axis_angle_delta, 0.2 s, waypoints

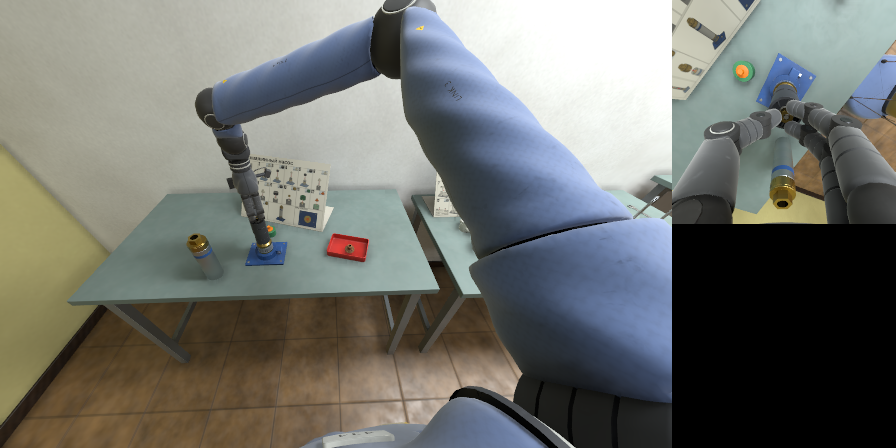R 811 77 209, 0 0 -100, -98 -20 0, 4, tips 0 -15 177, 15 12 178, -15 11 178. Base. Head -16 41. Camera 140 -26 706, 72 -21 -66, -28 -96 0

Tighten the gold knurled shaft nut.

position: -0.1 -0.2 0.0; rotation: 0.00 0.00 -1.00 25.0; gripper: 0.0; thumb: 0.0 1.1 -0.5; index: 0.0 -0.7 -0.3; middle: 0.0 -0.6 -0.3
base: 0.0 0.0 0.0
head: 0.2 0.0
